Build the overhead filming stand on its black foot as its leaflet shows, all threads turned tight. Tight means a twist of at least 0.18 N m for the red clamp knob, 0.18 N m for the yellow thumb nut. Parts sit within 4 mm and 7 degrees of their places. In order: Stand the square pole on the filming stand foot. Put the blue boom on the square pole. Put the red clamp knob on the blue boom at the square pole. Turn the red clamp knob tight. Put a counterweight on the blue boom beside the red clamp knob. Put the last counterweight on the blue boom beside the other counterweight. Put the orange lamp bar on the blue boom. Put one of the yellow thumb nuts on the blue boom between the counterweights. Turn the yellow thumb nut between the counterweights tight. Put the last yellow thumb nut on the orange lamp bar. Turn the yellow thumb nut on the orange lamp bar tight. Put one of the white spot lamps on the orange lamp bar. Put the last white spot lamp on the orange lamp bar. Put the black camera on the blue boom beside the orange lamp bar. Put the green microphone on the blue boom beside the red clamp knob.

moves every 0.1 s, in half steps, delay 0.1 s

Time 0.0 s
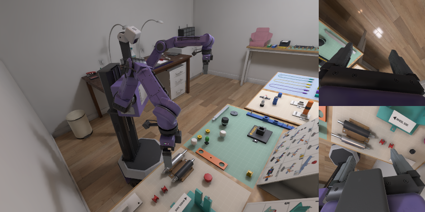C532 R499621348500600500480500402094e465551423 L576601522500600500520500598094e498554554

hold
R500500516
R501500542
R504498576
R503498604
R503498614e488478598
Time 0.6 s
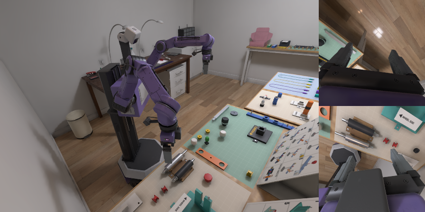C532 R499622355500600500480500402094e465550428 L576601522500600500520500598094e499554554

R503500608e488484594
R502500582
R501500548
R499500522
hold
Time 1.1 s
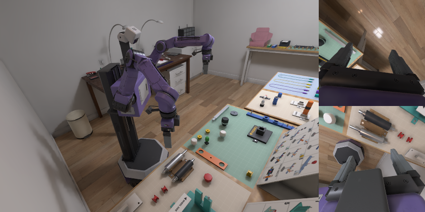C532 R500621372500600499480499402094e463546444 L576601523500600500520500598094e499554554

hold
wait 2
R500494500e502494500 L500494500e500494500
R500484500e502484500 L500482500e500482500
R500470500e502470500 L500468500e500468500
R500456500e500456500 L500456500e500456500
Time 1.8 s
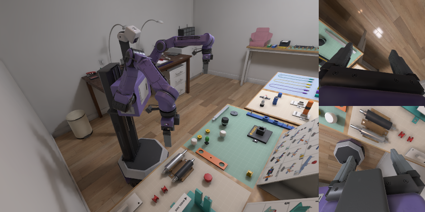C532 R500620372500600500480500402094e462545445 L576600522500600500520500598094e499553554

R500444500e498448500 L498444500e500448500
R500432500e496442500 L498432500e500446500
R500434500e496442500 L500434500e500444500
R500434500e498442500 L500434500e500444500
R500442500e500444500 L500444502e500444500
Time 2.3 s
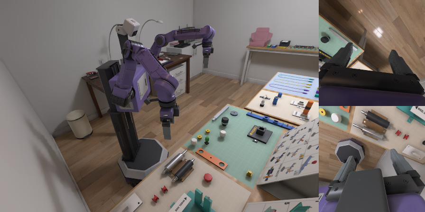C532 R500608372500600500480500402094e462535445 L576588522500600500520500598094e499544554

R500444500e500444500 L500444500e500444500
R500444500e500444500 L500444500e500444500
R498446500e500444500 L500444500e500444500
R498444500e500444500 L500444500e500444500
R500444500e500444500 L500444500e500444500
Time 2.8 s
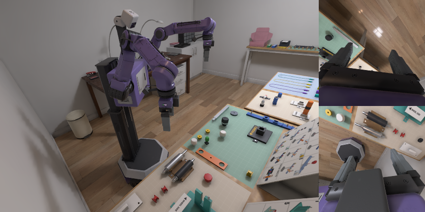C532 R500597372500600500480500402094e462524445 L576577522500600500520500598094e499532554

R500444500e500444500 L500446500e500444500
R500446500e500444500 L500446500e500444500
R500446500e500444500 L500446500e500444500
R500444500e500444500 L500444500e500444500
R500444500e500444500 L500444500e500444500
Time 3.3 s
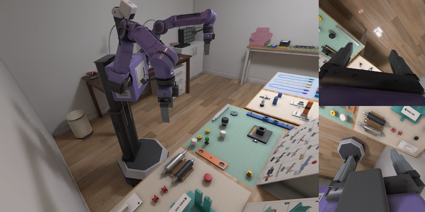C532 R500586372500600500480500402094e462513445 L576566522500600500520500598094e499521554

R500442500e500444500 L500442500e500444500
R500444500e500444500 L500442500e500444500
R500446500e500444500 L500446500e500444500
R500452500e502446500 L500452500e498442500
R500464502e504452500 L500464502e498448502
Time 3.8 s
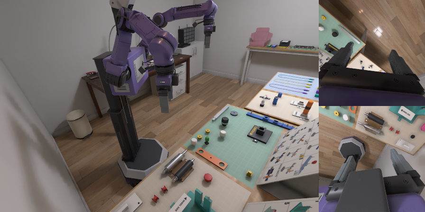C532 R500575372500600500480500402094e462502445 L576555522500600500520500598094e499510554

R500478502 L500478502
hold
R500496500 L500496500
hold
hold
hold
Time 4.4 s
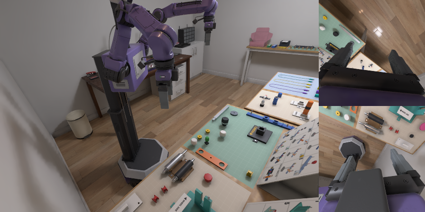C532 R500571372500600500480500402094e462496445 L576551522500600500520500598094e499504554

hold
B502500496
B507500488
B514500477
R502502496 B521499465
L506502492 B527499455
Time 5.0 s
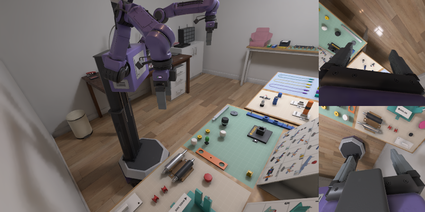C532 R497571370500600500476500403094e463496443 L579550517500600500524500597094e503504551

L504502492 B533498447
R500502496 B537498440
R498500498 B541497432
B544497428
L498500496 B546497424
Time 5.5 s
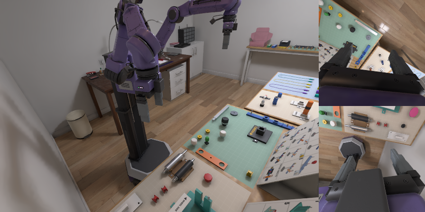C532 R484571352500600500456500410094e466496431 L595551479500600500544500590094e528504528

B547497423
R498500498 B548496421
L498498498 B548496422
B546497426
B542497431
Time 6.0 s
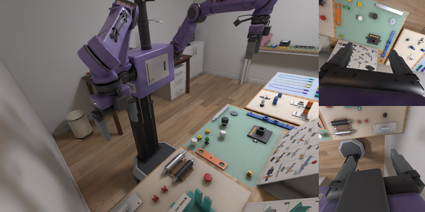C532 R460571333500600500432500427094e465496414 L603551421500600500568500573094e553504488

B539497435
B535497442
B530498452
R500500502 L500498504 B524498462
R502498504 B518499472
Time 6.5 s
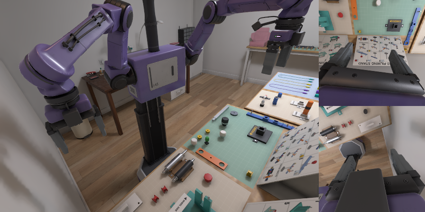C532 R437571323500600500417500445094e462496401 L597551375500600500583500555094e564504453

L502498508 B512499482
R502496504 B505499491
R502496504 L502498508
hold
hold
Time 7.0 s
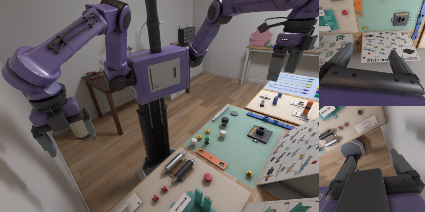C532 R432571321500600500414500450094e461496397 L595551364500600500586500550094e566504443

hold
hold
hold
hold
hold
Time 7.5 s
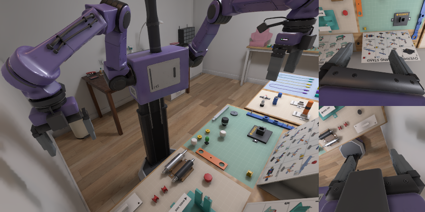C532 R431571321500600500413500450094e461496398 L594551364500600500587500550094e566504443

L499520524502504500500 B500500500
L501544548504508502491
L502568576510518504500
L502584596514526508493
L501596608518534508500
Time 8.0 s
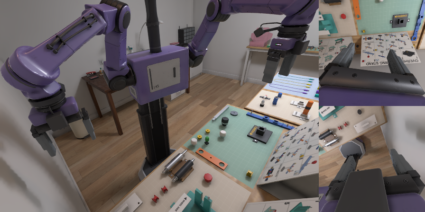C532 R431571321500600500413500450094e460496398 L594556370499600502588500547085e566501448

L501604610522538509494
L503608606522540509500
L507610602524540507493
L512614598524540505500
L518616594524538503493
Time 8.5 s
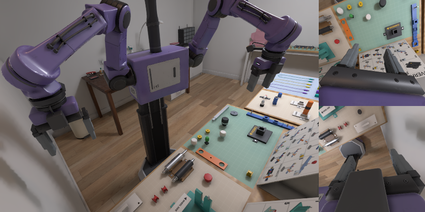C532 R431571321500600500413500450094e460496398 L595577391496599516597500523065e571498458

L522618593524538503500e538518499
L524618591524538503493e540522493
L524618593524540501500e538524489
L524616595524540499493
L524612599522540497500
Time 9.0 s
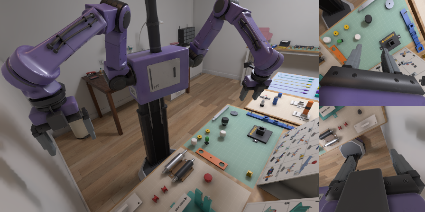C532 R431571321500600500413500450094e460496398 L600601410501594533600500497051e578501458

L521606603522538497500
L517600608522538495500
L515594614522540493500
L511584620522540493500e503520470
L507578626522540493497e499520464
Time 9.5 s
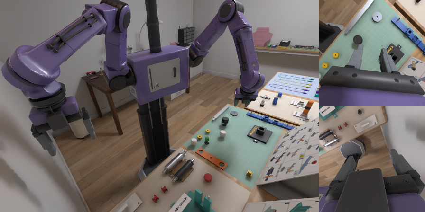C532 R431571321500600500413500450094e460496398 L604622431514588545595500470044e582506453

L503570630520538491497e489522454
L501566632520540489500e476528435
L499562632518540486500
L497560632518540486500
L495562628518538486500e443596375
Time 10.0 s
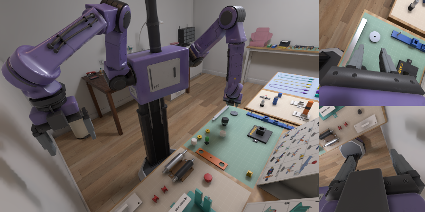C532 R431571322500600500413500450094e460496398 L605637456534579551584499445041e579511442

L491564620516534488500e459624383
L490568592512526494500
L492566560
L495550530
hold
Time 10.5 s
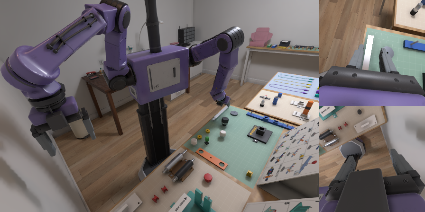C532 R431571321500600500413500450094e461496398 L604650478550571550570500429041e573532422

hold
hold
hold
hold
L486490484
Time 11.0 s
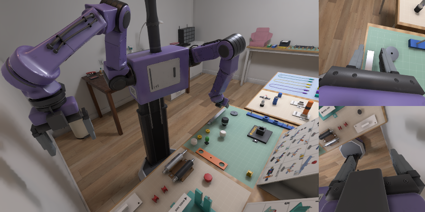C532 R431571321500600500413500450094e461496398 L604654479551571549570500428041e574537420

L471480465
L451474447e454456501
L439478440e474456509
L447500453e492484504
L463522469e500516494
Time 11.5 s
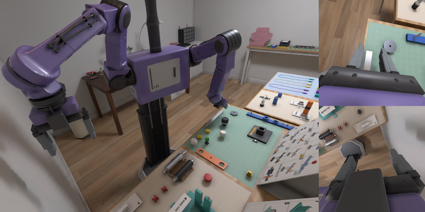C532 R431571321500600500413500450094e461496398 L599651474551571549570500428041e569531420

L482528486e502526488
Le502518492
L496508498
hold
hold
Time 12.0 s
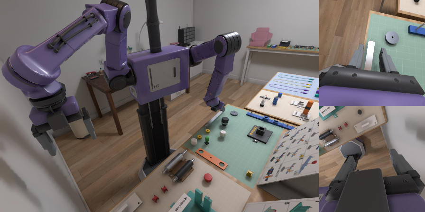C532 R432571321500600500413500450094e461496398 L593654469551571550570501428041e569534419

hold
L486484488
L473474475
L469486471
L473508475500498500500
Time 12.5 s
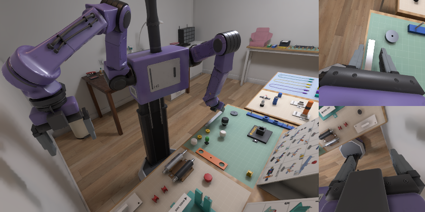C532 R432571321500600500413500450094e461496398 L591652467550571549570500428041e568531420

L482518486
hold
hold
hold
hold
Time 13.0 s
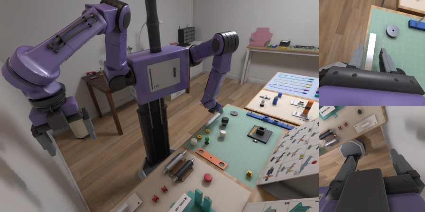C532 R432571321500600500413500450094e461496398 L588653464550571550570500429041e566532419

hold
L498530500500500500493e524532495
L498558500e536564489
L500566500e528572485
L500554500e518560488
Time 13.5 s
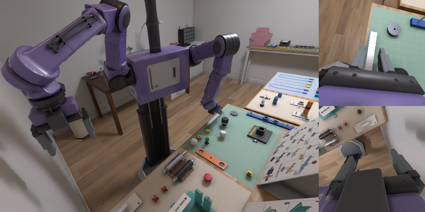C532 R431571321500600500413500450094e460496398 L587657464550571550570500429034e569536418

L500534500
hold
hold
hold
hold
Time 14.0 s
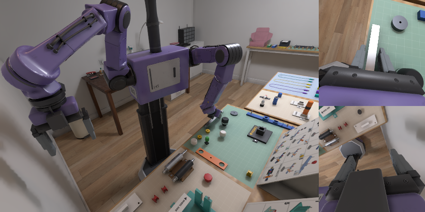C532 R431571321500600500413500450094e460496398 L587664464550571550570500429034e571544417

L500500500500502500466
hold
hold
hold
L500478500
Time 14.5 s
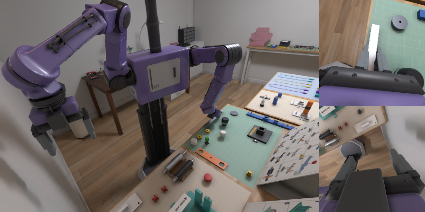C532 R431571321500600500413500450094e461496398 L587664464550571549570500428019e571544416

L500438500
L500424500
L500440500
hold
L500488500
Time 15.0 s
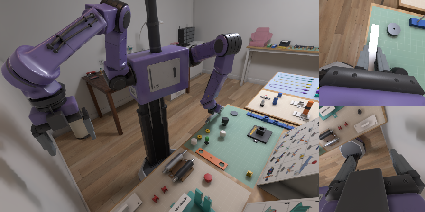C532 R431571321500600500413500450094e461496398 L587654464550571549570500428019e570534419

hold
hold
hold
L516490484492500508500e529470527
L537478465482500518500e556438563
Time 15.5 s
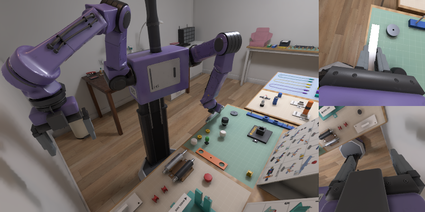C532 R431571321500600500413500450094e461496398 L588654464550571549570500428019e569533420

L557462443467498533500e589394622
L568448430455498547500e605374683
L572438418445500555500e612382739
L574434414439500558500e609424781
L578436408436502560500e605488799
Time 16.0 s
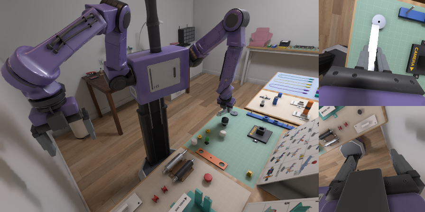C532 R432571321500600500413500450094e460496397 L600645451528592529571501430019e586514445

L582442404434502562500e593554782
L584450402434504564500e578600734
L587456400434504564500e564624668
L589460398434504564500e557636603
L589464398436504562500e555642553
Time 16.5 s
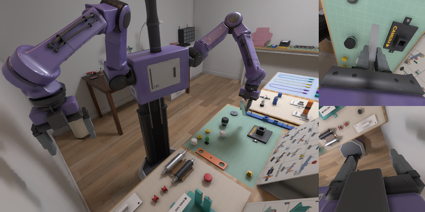C532 R432571322500600500413500450094e460496397 L617634433485598487571501429019e604521497

L580474408441502557500e549640521
L574486426449500549500e542620491
L565500442457498541500e531586467
L547520459467498527500e525560453
L529534473480498517500
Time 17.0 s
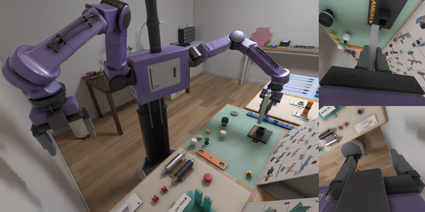C532 R432571321500600500413500450094e460496398 L632630417452576456569501428019e614546501

L512530484
L502518492
hold
hold
hold
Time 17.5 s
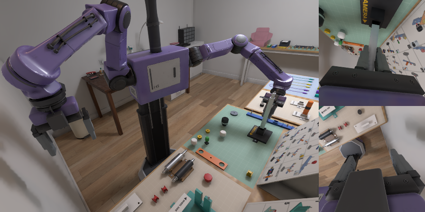C532 R432571321500600500413500450094e460496398 L635635414449570451570500428019e616551495

hold
L498506500
L500514500
L500520500
L500526500
L500532500
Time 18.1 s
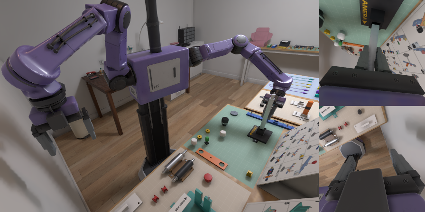C532 R431571321500600500413500450094e460496398 L634637414449570451569500428019e617551494

L500538500
L500542500
L500542500
L500530500
hold
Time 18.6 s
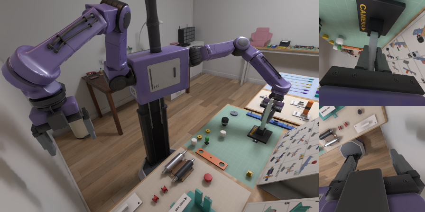C532 R432571321500600500413500450094e460496398 L634644414449570451569500428019e617554490

hold
hold
hold
hold
L500504500500500500515
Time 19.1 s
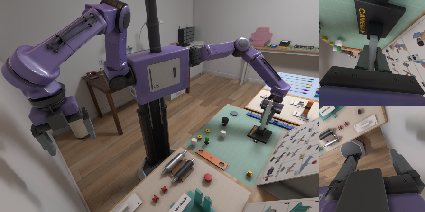C532 R431571321500600500413500450094e460496398 L634646414449570451569500428019e618555489

hold
L500502500
hold
L508488508
L523466523
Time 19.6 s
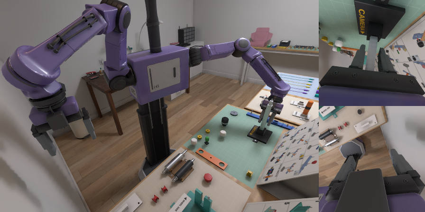C532 R431571321500600500413500450094e460496398 L634646414449570451569500428034e618555489

L541450537504492498503
L557440547510476492500
L565454548518454486504
L567476542526436481500e476468577
L565500536534422481505
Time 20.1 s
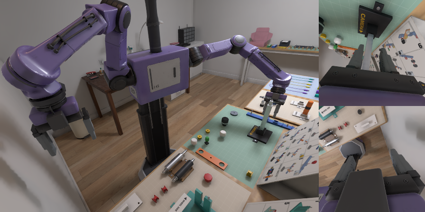C532 R432571321500600500413500450094e460496398 L644637422460576448580501440041e616552499

L567516534540412483500
L569526536544408485505
L569532540546406489500
L567536542548406495500
L561536542548406503500
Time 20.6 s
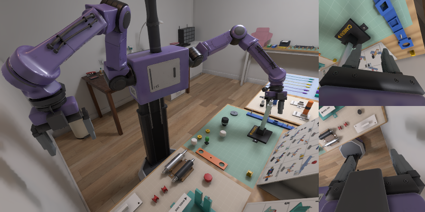C532 R431571321500600500413500450094e460496398 L658641429497592461600501496051e613538497

L555540539546406509500
L545546533546406515500
L531554527540414517500
L518560516532430517500
L508554510520450512500
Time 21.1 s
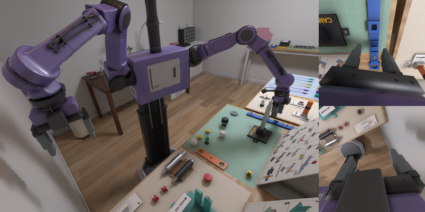C532 R431571321500600500413500450094e461496398 L667650436504600493583501556051e612535469

L502536506512472508500
hold
hold
hold
hold
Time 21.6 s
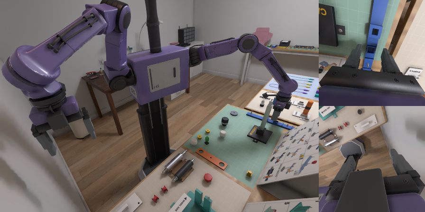C532 R431571321500600500413500450094e460496398 L668656437500600500572500569051e612543461

hold
L502528498500500500493
L502554498
L502564500
L502554500
L502534500
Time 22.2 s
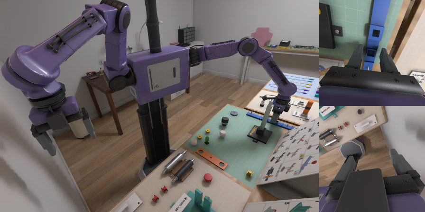C532 R431571321500600500413500450094e460496398 L668662437500600501572500570044e613548460

hold
hold
hold
hold
L500500500498500500460
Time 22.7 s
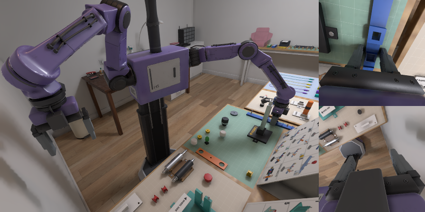C532 R431571321500600500413500450094e460496398 L668666437500600500572500569044e614552459

L500500500498500500460
L500500500500500500471
hold
L500478500
L500438500
